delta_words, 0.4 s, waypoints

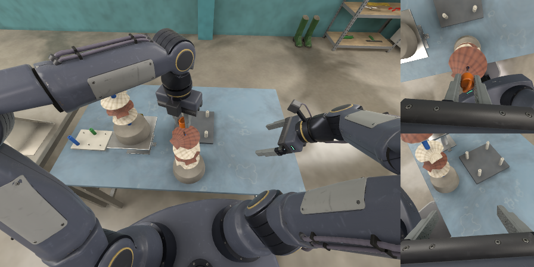R 223 488 307, -54 79 29, 48 0 88, 110. L -54 409 320, 0 100 0, 93 0 -36, 23. Base. Camera 770, 0 83 56, 100 0 0

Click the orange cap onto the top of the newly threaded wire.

R right 0 ccw 1 L down 20 tipaway 0 close 10 B500500500
